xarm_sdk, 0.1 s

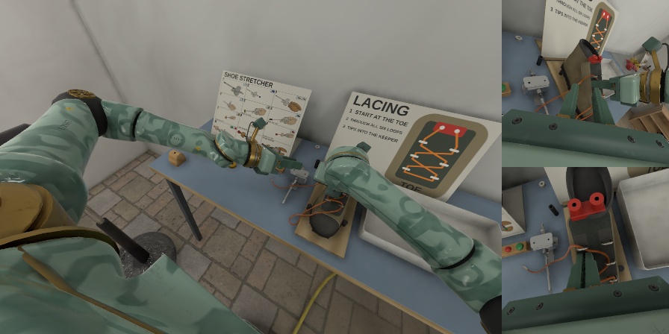R 560 21 134, 56 0 -83, 2 -100 1, 3. L 523 143 192, 61 -70 -37, -59 -72 38, 24. Base. Camera 135 44 573, 58 37 -72, 54 -84 0
right.set_servo_cartesian([560.5, 21.5, 134.4, 179.4, -33.9, 1.5])
right.set_gripper_position(23)
left.set_servo_cartesian([523.2, 142.8, 192.3, 134.5, -57.9, 1.3])
left.set_gripper_position(186)
base.move(0.0, 0.0, 0.0)

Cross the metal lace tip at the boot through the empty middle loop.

right.set_servo_cartesian([562.0, 21.3, 136.6, 179.2, -35.7, 1.6])
right.set_gripper_position(1)
left.set_servo_cartesian([523.3, 142.8, 192.2, 134.6, -57.9, 1.3])
base.move(-0.1, 0.0, 0.0)
